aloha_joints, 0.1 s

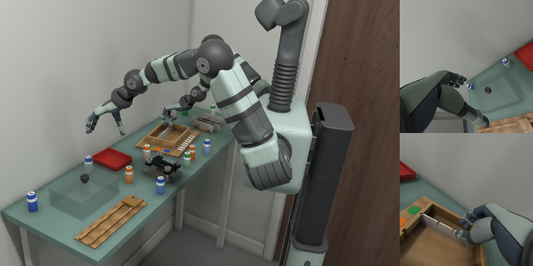R joints 127 24 -47 104 -49 18 -8, 477 -469 77, 19 22 -96, 91 -40 9, 12, tips 13 27 105, 20 51 105, 5 51 105, -9 35 51. L joints 151 -6 33 93 30 -21 8, 561 29 271, 0 0 -100, -100 0 0, 81, tips 13 10 103, 18 -89 104, 3 -89 105, -11 -90 102. Torso joints 749. Base. Camera 157 1059 825, 10 -89 -45, -99 -15 8
[2.633, -0.096, 0.573, 1.627, 0.520, -0.365, 0.136, 1.00, 0.013, 0.010, 0.103, 0.018, -0.089, 0.104, 0.003, -0.089, 0.105, -0.011, -0.090, 0.102, 2.218, 0.415, -0.813, 1.823, -0.855, 0.322, -0.137, 0.15, 0.013, 0.027, 0.105, 0.020, 0.051, 0.105, 0.005, 0.051, 0.105, -0.009, 0.035, 0.051, 0.749, 0.000, 0.000, 0.000]

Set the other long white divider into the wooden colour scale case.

[2.632, -0.099, 0.574, 1.624, 0.520, -0.366, 0.136, 1.00, 0.013, 0.010, 0.103, 0.018, -0.089, 0.104, 0.003, -0.089, 0.105, -0.011, -0.090, 0.102, 2.278, 0.356, -0.848, 1.899, -0.739, 0.339, 0.022, 0.16, 0.012, 0.026, 0.105, 0.020, 0.051, 0.105, 0.005, 0.052, 0.105, -0.009, 0.034, 0.054, 0.749, 0.000, 0.000, 0.000]
